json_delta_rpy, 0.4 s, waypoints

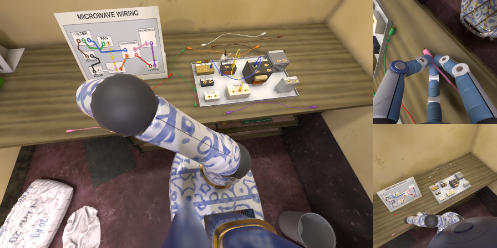R 308 229 866, 7 -71 -70, -7 70 -71, 1, tips 0 -14 148, 6 1 149, -6 1 149. Base. Head -7 66. Camera -1 144 1455, 41 -5 -91, -12 -99 0

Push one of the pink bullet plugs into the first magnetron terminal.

{"arm": {"position": {"x": -0.1, "y": -0.7, "z": 8.8}, "rotation": {"roll": 0.7, "pitch": 0.0, "yaw": -0.1}, "grip": 0.00, "thumb": {"thumb_x": 0.0, "thumb_y": 7.0, "thumb_z": -4.0}, "index": {"index_x": -14.0, "index_y": -6.0, "index_z": -7.0}, "middle": {"middle_x": 13.0, "middle_y": -6.0, "middle_z": -7.0}}, "base": {"forward": 0.0, "left": 0.1, "turn_left": 0.0}}
